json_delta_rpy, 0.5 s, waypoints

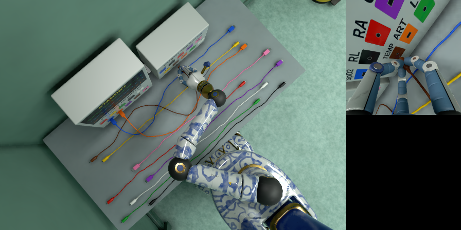R 657 -108 59, 84 1 -54, -54 -1 -84, 5, tips 0 -7 144, 12 3 146, -12 3 146. Base. Camera 454 126 1274, 6 -5 -100, -66 -75 0

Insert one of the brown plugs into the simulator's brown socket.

{"arm": {"position": {"x": 10.4, "y": -0.5, "z": 2.4}, "rotation": {"roll": 0.0, "pitch": 0.0, "yaw": -0.1}, "grip": 0.00, "thumb": {"thumb_x": 0.0, "thumb_y": 6.0, "thumb_z": -3.0}, "index": {"index_x": -16.9, "index_y": -5.1, "index_z": -9.0}, "middle": {"middle_x": 17.0, "middle_y": -6.1, "middle_z": -9.9}}}
